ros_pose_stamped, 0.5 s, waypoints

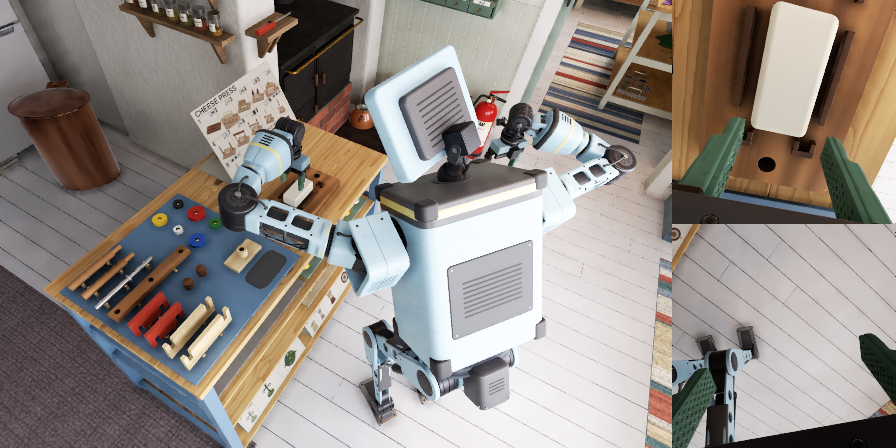R 326 -380 938, 1 -1 -100, 1 -100 1, 110. L 505 308 925, 0 0 -100, -79 -61 0, 59. Base. Camera -462 587 1892, 59 -27 -76, -37 -93 4
right_pose: {position: {x: 0.3260, y: -0.3799, z: 0.9385}, orientation: {x: 1.000, y: 0.004, z: 0.004, w: 0.003}}
right_gripper: {position: 0.1100}
left_pose: {position: {x: 0.5046, y: 0.3084, z: 0.9250}, orientation: {x: -0.898, y: 0.439, z: -0.002, w: 0.000}}
left_gripper: {position: 0.0589}
base: {forward: 0.0000, left: 0.0000, turn_left: 0.000}

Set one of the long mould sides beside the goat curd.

right_pose: {position: {x: 0.3260, y: -0.3797, z: 0.9386}, orientation: {x: 1.000, y: 0.004, z: 0.004, w: 0.003}}
left_pose: {position: {x: 0.3805, y: 0.4498, z: 0.9253}, orientation: {x: -0.898, y: 0.439, z: 0.000, w: 0.000}}
left_gripper: {position: 0.0530}
base: {forward: -0.0001, left: 0.0001, turn_left: 0.000}
